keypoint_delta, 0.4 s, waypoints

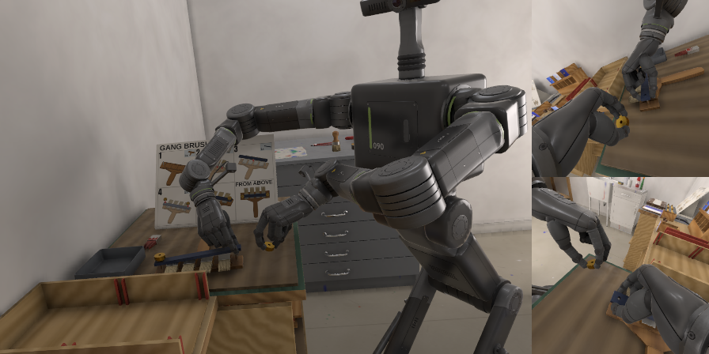R -120 416 917, 41 91 2, 5 0 -100, 10, tips 15 30 124, 15 64 125, 7 45 62, -10 43 56, -22 42 51. L -31 395 876, -37 93 7, 87 31 39, 17, tips 15 -31 124, 24 -61 125, 6 -64 126, -10 -43 56, -22 -42 51. Base. Camera 473, -3 25 97, 100 10 0

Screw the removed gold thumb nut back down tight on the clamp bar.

R500506500501500490500500510t501510498i502490498m500499501r500500500l501499501 L500500500487495495513504506t501482494i498506498m500510496r500500500l500500500
